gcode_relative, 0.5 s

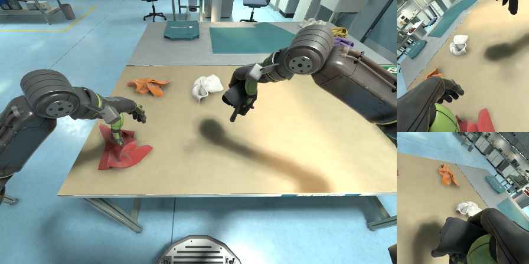R 501 -124 1009, 6 4 -100, 86 51 7, 24, tips 14 27 125, 21 66 125, 4 66 125, -13 67 121, -28 69 109. L 422 198 958, -1 0 -100, -91 41 1, 80, tips 15 1 124, 20 -94 125, 4 -94 125, -13 -95 122, -27 -95 107. Base. Head 0 50. Camera 100 1 1333, 64 0 -77, 0 -100 0

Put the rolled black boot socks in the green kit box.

T1 G91 G1 X0.2 Y-0.4 Z-0.1 A0.0 B0.0 C0.0 S23.7
T1 M100 (thumb) 1.1 -0.7 0.2
T2 G91 G1 X0.2 Y-0.4 Z0.0 A0.0 B0.0 C0.0 S79.8
M100 (base) 0.8 -15.2 0.1
